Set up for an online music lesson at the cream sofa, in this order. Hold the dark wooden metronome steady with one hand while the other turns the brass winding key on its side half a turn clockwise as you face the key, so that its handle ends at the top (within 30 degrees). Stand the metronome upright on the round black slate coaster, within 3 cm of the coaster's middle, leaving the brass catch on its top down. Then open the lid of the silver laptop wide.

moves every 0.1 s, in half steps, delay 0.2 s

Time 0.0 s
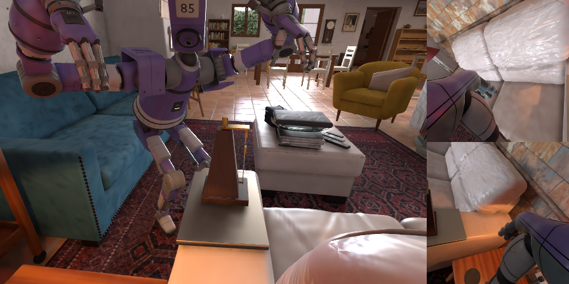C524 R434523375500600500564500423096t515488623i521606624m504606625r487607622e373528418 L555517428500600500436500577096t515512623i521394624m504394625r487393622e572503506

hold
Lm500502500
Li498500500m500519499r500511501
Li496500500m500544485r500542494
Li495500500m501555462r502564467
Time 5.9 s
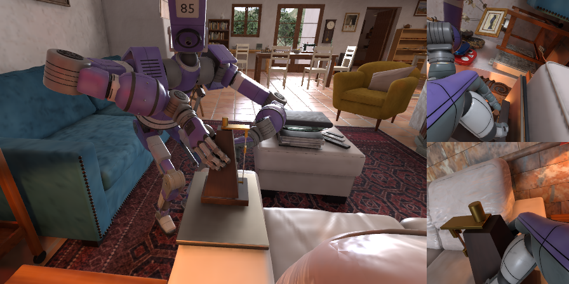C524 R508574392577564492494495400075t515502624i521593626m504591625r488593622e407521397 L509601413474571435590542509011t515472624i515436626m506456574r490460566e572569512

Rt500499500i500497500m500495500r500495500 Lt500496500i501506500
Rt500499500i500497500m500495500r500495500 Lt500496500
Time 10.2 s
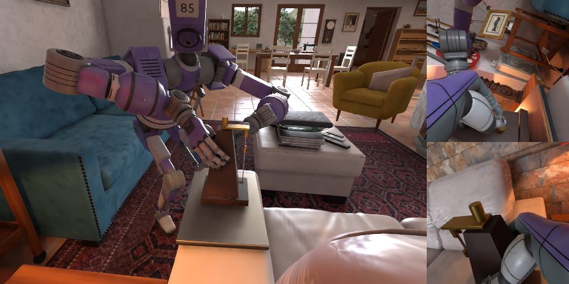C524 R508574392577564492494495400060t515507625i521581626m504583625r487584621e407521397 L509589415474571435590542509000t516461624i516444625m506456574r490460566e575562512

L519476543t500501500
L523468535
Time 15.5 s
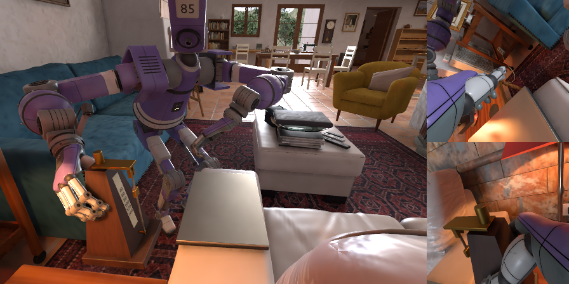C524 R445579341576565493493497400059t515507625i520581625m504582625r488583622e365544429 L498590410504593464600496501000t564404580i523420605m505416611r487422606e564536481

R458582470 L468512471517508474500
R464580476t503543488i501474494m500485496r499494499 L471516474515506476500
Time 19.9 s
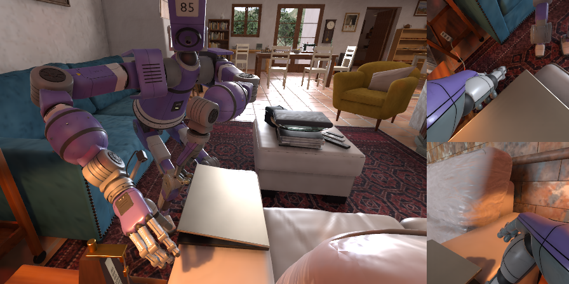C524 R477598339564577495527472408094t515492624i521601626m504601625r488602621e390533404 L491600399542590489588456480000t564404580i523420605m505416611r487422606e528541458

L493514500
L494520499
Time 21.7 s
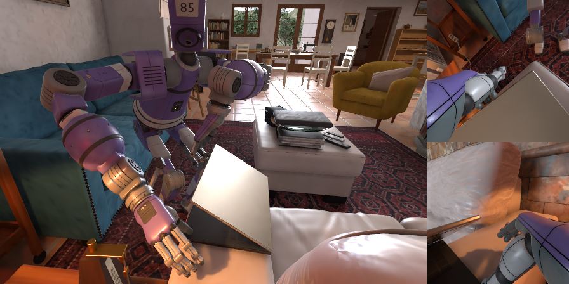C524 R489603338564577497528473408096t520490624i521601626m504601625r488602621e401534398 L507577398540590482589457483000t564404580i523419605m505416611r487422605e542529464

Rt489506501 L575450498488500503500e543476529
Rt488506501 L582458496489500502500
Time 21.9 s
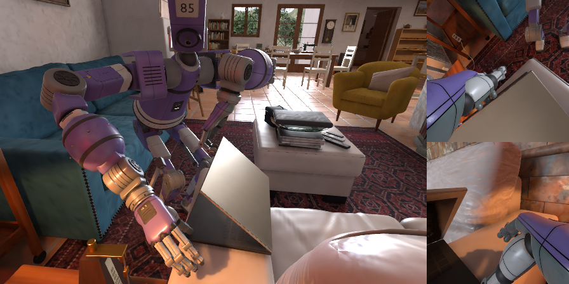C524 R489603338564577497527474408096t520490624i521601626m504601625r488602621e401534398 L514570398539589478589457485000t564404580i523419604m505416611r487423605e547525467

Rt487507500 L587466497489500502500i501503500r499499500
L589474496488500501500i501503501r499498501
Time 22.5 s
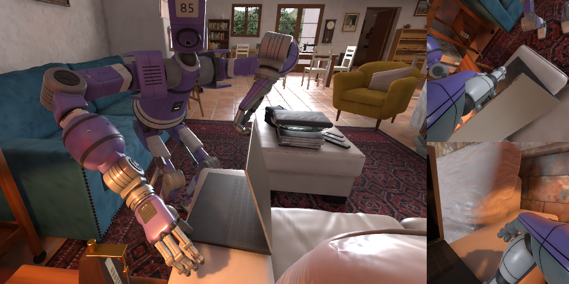C524 R489603338564577497527474407096t519490623i521601626m504601625r488602621e401534398 L536559397536587466591459491000t564404580i524420605m505416611r486423604e557522475

L582520496494500499500r501496504e519508521
Rt483510500 L577528497494500499500i499500500r502495505e517512515
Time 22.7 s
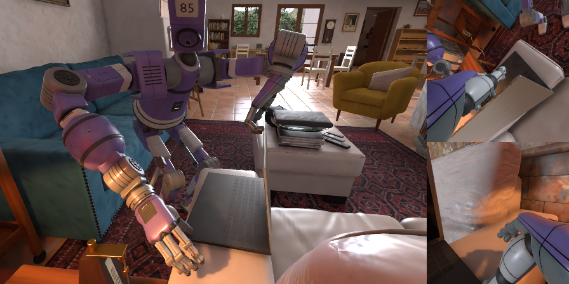C524 R489603338564577497527474407096t519490624i521601626m504601625r488602621e401534398 L544557397534586462591460492000t564404580i524421605m505416611r486424603e560523478

Rt484510500 L566528494496500498500i499498500r501497502
Rt483511500 L554518495r500501499
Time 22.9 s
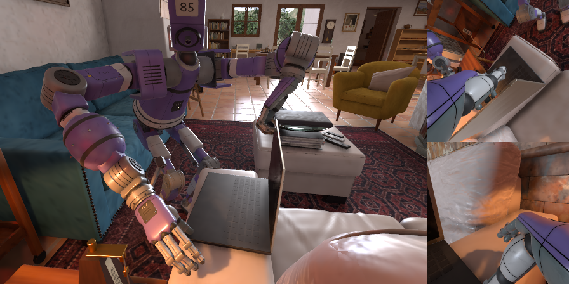C524 R489602338564576497527474407095t517491624i521601626m504601625r488602621e401533398 L552559397534585460592460493000t564404580i524421605m505416611r487421607e562523480

L543514496499500498500
Rt483511500 L530514494
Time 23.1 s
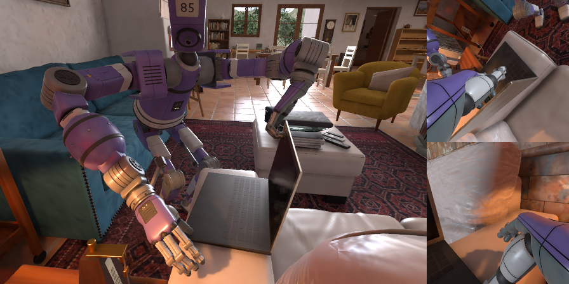C524 R489602338564577498527474407095t517491624i521601626m504601625r488602621e401533398 L559561396534584459591460494000t564404580i523420605m505416611r487420608e563525481

Rt482511500 L521510496r500501499
Rt482512500 L509506496
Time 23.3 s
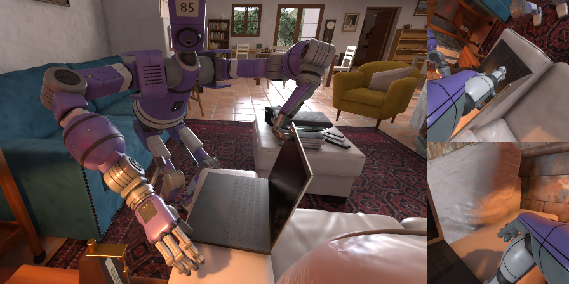C524 R489602338564577498527474407095t517491624i521601626m504601625r488602621e401533398 L563563396534584459591460494000t564404580i523419605m505416611r487421606e563526481

hold
Rt482512499 Li501501501
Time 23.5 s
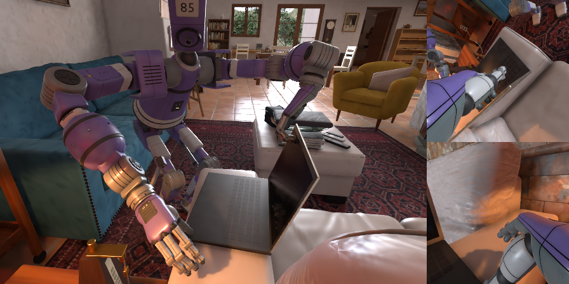C524 R489602338564577498527474407094t517492624i521601626m504601625r488602621e401533398 L565563396535584459591460494000t564404580i523419605m505416611r487421606e563526481

hold
Rt482511499
Li500501500
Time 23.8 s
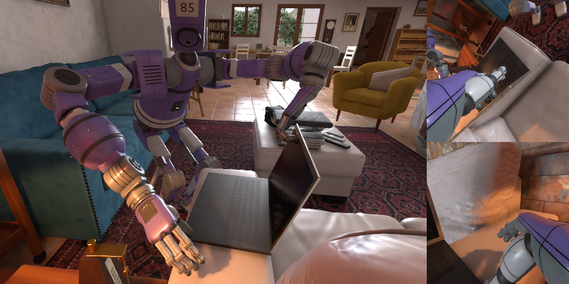C524 R489602338564577498527474407093t515493624i521601626m504601625r488602621e401533398 L565563396535584459591459494000t564404580i523419605m505416611r487422606e563526481

Rt482510499 L498500489497500499500
L488492475488498496500
L479488458478496493500
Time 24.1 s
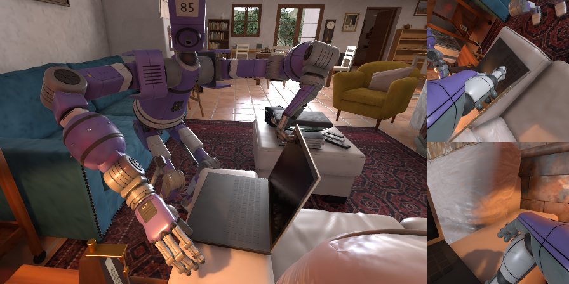C524 R489602338564577498527475407093t515493624i521601626m504601625r488602621e401533398 L565563396535584459591459494000t564404580i523419605m505416611r487422606e563526481

L483488449474496491500
L489490447472496490500
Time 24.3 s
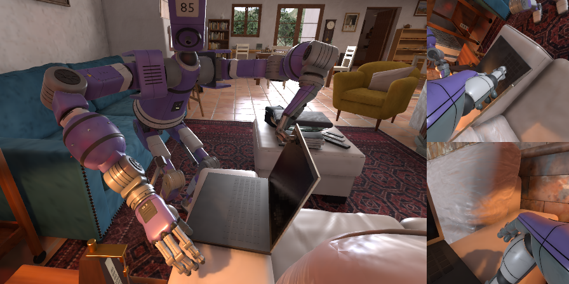C524 R489602338564577498527475407093t515493624i521601626m504601625r488602621e401533398 L564562394536582456591458496000t564404580i523420605m505416611r487422606e563526481

Rt484508499 L490490446469494490500
Rt484507499 L490490446466494489500e504506507
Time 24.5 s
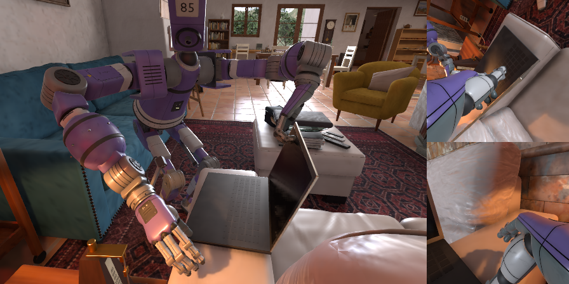C524 R489602338564577497527474407092t514494624i521601626m504601625r488602621e401533398 L562560388540576449589455502000t564404580i523420605m505416611r487422606e563526480

L492492448466496489500e504506502
Rt485507499 L492492452469496490500i500500499
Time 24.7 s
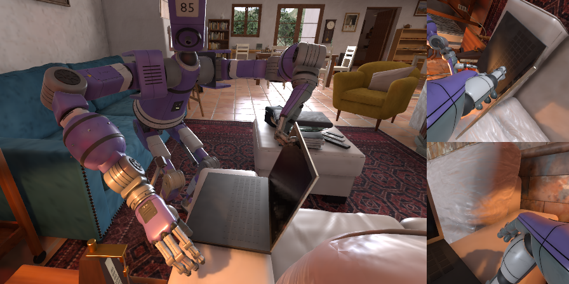C524 R489602338564577497527474407092t514495624i521601626m504601625r488602621e401533398 L561559383544569442587452509000t564404580i523420605m505416611r487422606e563527480

Rt485506499 L492494460476496492500
L498496468482498495500
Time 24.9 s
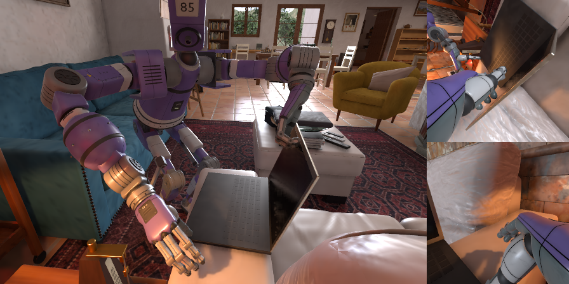C524 R489602338564576497527474407092t514494625i521601626m504601625r488602621e401533398 L560557376548557434585450518000t564404580i523420605m505416611r487422606e563528480

L508502480491500497500
Rt485505499 L519508489496500498500
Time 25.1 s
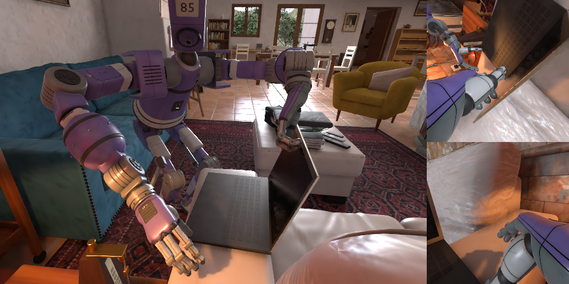C524 R489602338564577497527474407092t514494625i521601626m504601625r488602621e401533398 L559556372551551430583450524000t564404580i523420604m505416611r487422606e562529480

Rt485505499 L524510493i499500501
L526512492
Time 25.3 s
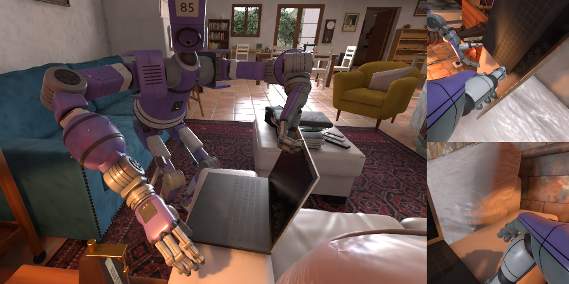C524 R489602338564576497527474407092t514494625i521601626m504601625r488602621e401533398 L560556370551548429583449525000t564404580i523419604m505416611r487422606e562529480

Rt485504498 L524510493
L524510493
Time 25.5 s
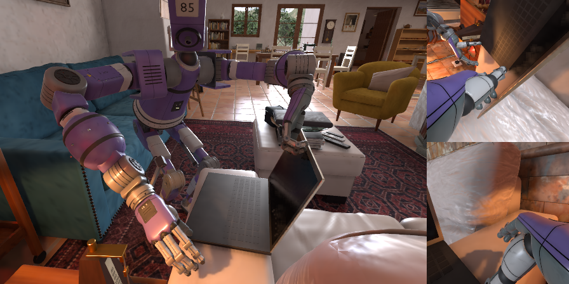C524 R489602338564576497527474407092t515494625i521601626m504601625r488602621e401533398 L563557370551548429582449525000t564404580i523419605m505416611r487422606e562530479

Rt485503498 L520510494
L513508494i501501500
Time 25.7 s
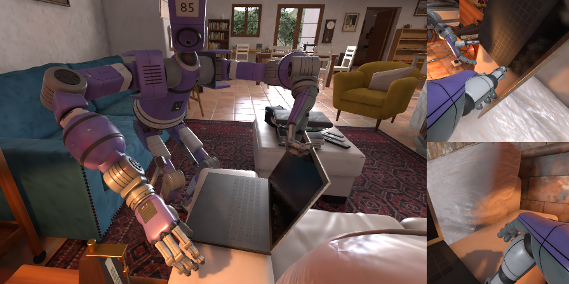C524 R489602338564576497527474407092t514494625i521601626m504601625r488602621e401533398 L565558369551548429582449525000t564404580i522419605m505416611r487422606e562531479

L507504496
Rt486503499
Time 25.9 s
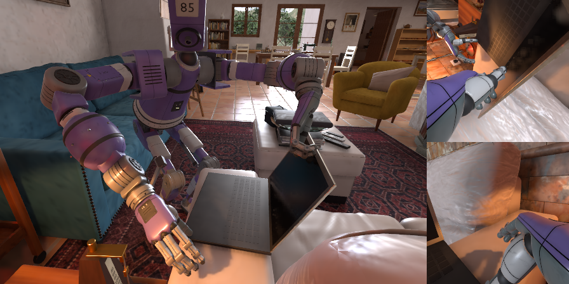C524 R489602338564576497527474407092t514494624i521601626m504601625r488602621e401533398 L567558369551548429582449525000t564404580i522419605m505416611r487422606e562531479

Li500501500
hold
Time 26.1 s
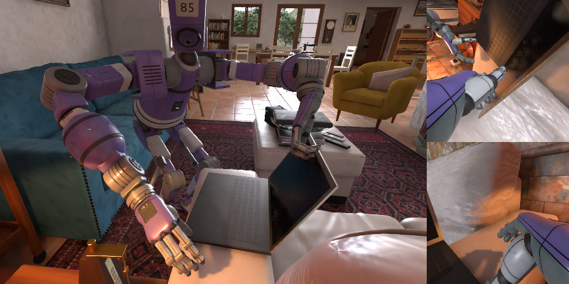C524 R489602338564576497527474407093t514493624i521601626m504601625r488602621e401533398 L568558369551548429582449525000t564404580i523419605m505416611r487422606e562531479

hold
Rt486502498 Li500501500
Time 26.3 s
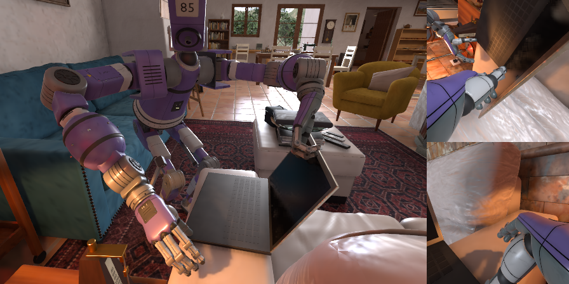C524 R489602338564576497527474407092t515494625i521601626m504601625r488602621e401533398 L568558369551548429582449525000t564404580i523419605m505416611r487422606e562531479

L502504496
hold
Rt486502498 L502504496i500501500
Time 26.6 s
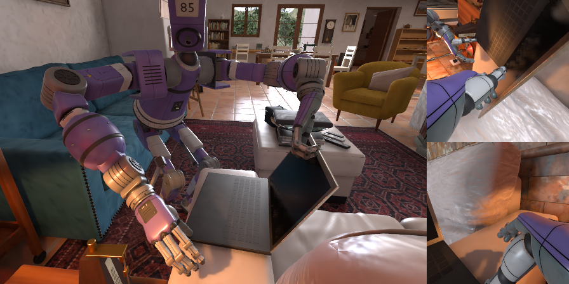C524 R489602338564576497527474407092t515494625i521601626m504601625r488602621e401533398 L568558369551548429582449525000t564404580i523419605m505416611r487422606e562531479

hold
hold
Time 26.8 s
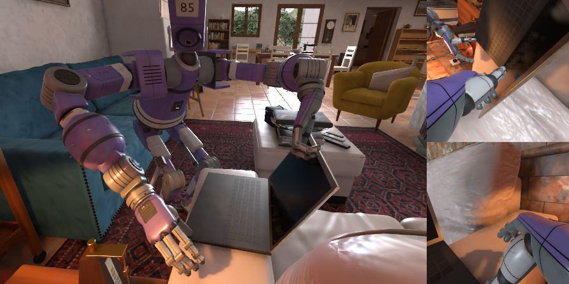C524 R489602338564576497527474407093t515493624i521601626m504601625r488602621e401533398 L568559368551548429582449525000t564404580i523420605m505416611r487422606e561532478

L477490508
L455476526
R497512502t487503499 L452466551e536476543
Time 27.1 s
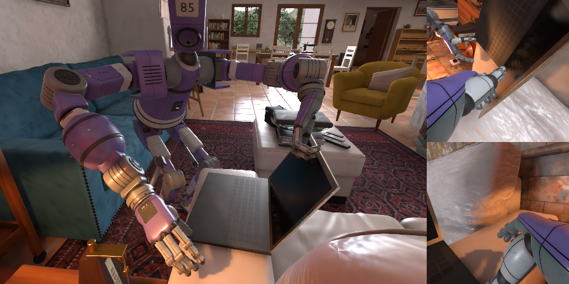C524 R489602338564576497527474407093t515493624i521601626m504601625r488602621e401533398 L568559368551548429582449525000t564404580i523420605m505416611r487422606e561532478

R497506502t487504499 L464462572i500499500e544472559
R497504502t488504499 L472464584e544474567
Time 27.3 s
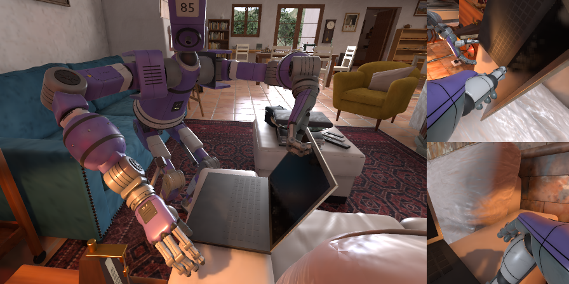C524 R489602338564577497527474407093t514493624i521601626m504601625r488602621e401533398 L563556371551548429582449525000t564404580i523420605m505416611r487422606e563530481

R497500499t488504499 L473464585
R497496499t490504499 L477468573
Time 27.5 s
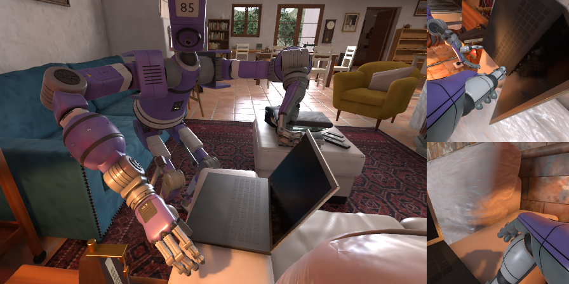C524 R489602338564577497527474407092t514494624i521601626m504601625r488602621e401533398 L559552378552547429582449526000t564404580i523420605m505416611r487422606e568527487

R498494501t492504500 L483474557
R498492501t497503500 L492486532
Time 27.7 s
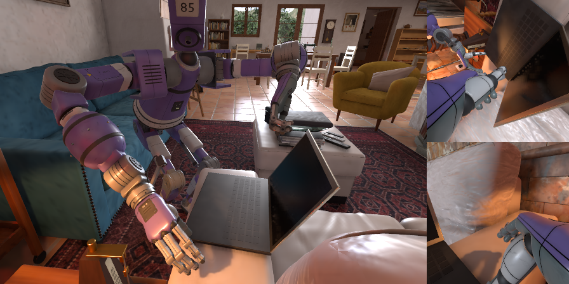C524 R489601338564577497527473407090t509496624i521601626m504601625r488602621e401532398 L556547390552547428582449526000t564404580i523420605m505416611r487422606e574524497

R499492498t501501500
R499494498t508496501
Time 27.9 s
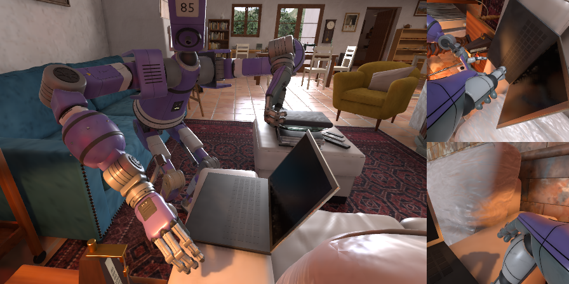C524 R489601338564577496527473408088t505498624i521601626m504601625r488602621e401532399 L554545394552547429582449526000t564404580i523420605m505416611r487422606e575524499

R500498500t510494501
Rt509494500
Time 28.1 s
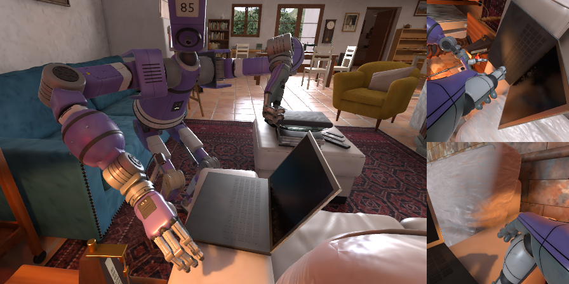C524 R489600338564577496527472408087t505499624i521601626m504601625r488602621e400531399 L554545395551548429582449525000t564404580i523420605m505416611r487422606e575524500

Rt507496500
hold
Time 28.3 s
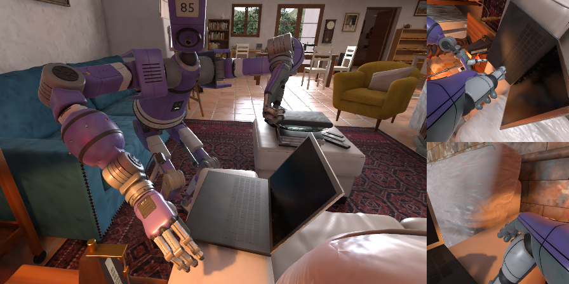C524 R489599338564577496527472408091t511495625i521601626m504601625r488602621e400531399 L554545395551548429582449525000t564404580i523420605m505416611r487422606e575524500

Rt502498500
L498500501
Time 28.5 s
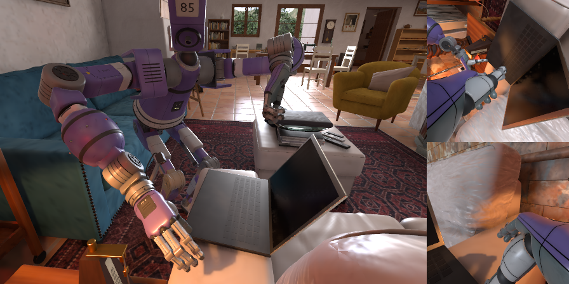C524 R489599338564577496527472408094t517492624i521601626m504601625r488602621e400531399 L554545395551548429582449525000t564404580i523420605m505416611r487422606e575524499

Rt499499500
Rt498500500
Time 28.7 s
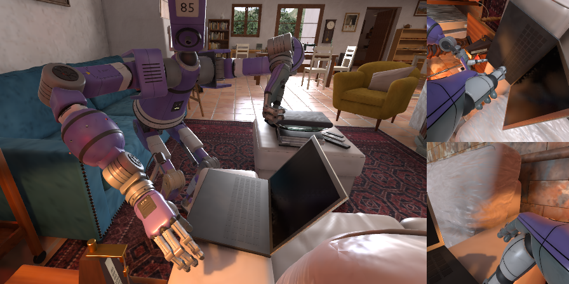C524 R489599338564577496527472408095t518491624i521601626m504601625r488602621e400531399 L554545395551548429582449525000t564404580i523420605m505416611r487422606e575524499

hold
Rt497501500 L500500500
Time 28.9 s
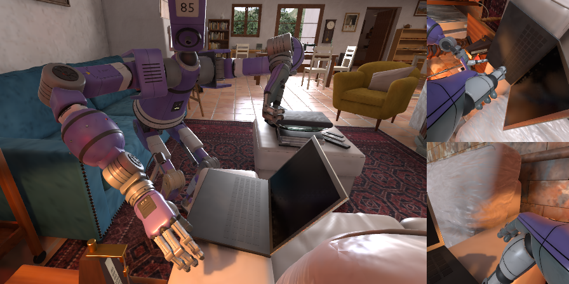C524 R489599338564577496527472408095t518491624i521601626m504601625r488602621e400531399 L554545395551548429582449525000t564404580i523420605m505416611r487422606e575524500

hold
Rt497501500 Lt502502501i500499502
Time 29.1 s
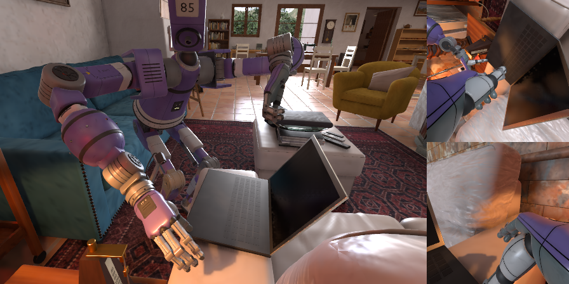C524 R489599338564577496527472408095t517491624i521601626m504601625r488602621e400531399 L554545395551548429582449525000t564404580i523420605m505416611r487422606e575524500

Rt498501500 Lt511520513i499494511m500497503r500499502
L500500500t507551532i499485519m499491509r500492508
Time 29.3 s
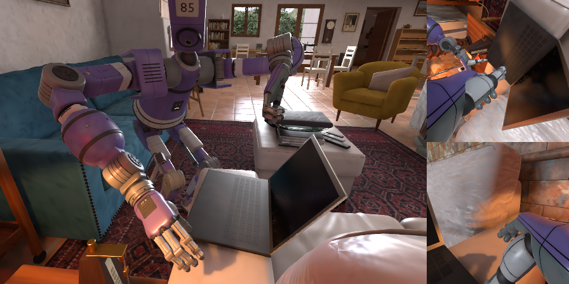C524 R489599338564577496527472408094t516492624i521601626m504601625r488602621e400531399 L554545395551548429582449525000t565405580i523419605m505416611r487422606e575524500

Lt480579542i498475514m499485512r500482514
Lt443586531i499483507m499486510r501479513
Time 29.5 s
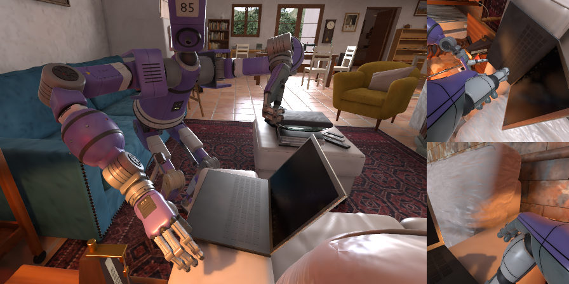C524 R489599338564577496527472408094t515492624i521601626m504601625r488602621e400531399 L554545395551548429582449525000t574423593i522411617m505412615r487419609e575524500

Lt449561514i499493501r501483507
Lt465533499m500493502
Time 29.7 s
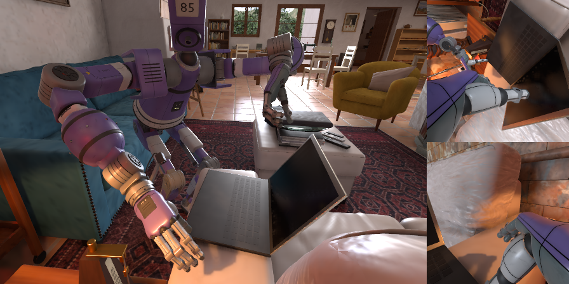C524 R489599338564577496527472408094t515492624i521601626m504601625r488602621e400531399 L554545395551548429582449525067t552479624i521394624m504400623r487404620e575524500

Lt487512497i500501500r500495500
Lt493504498
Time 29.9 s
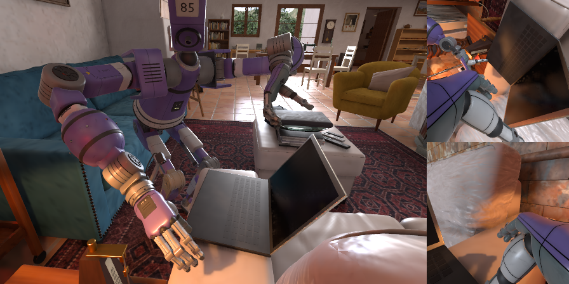C524 R489599338564577496527472408094t515492624i521601626m504601625r488602621e400531399 L554545396551548429582449525094t524505625i521394624m504398625r488397622e575524500

Li500499500
R500502500 L501506512499504506500
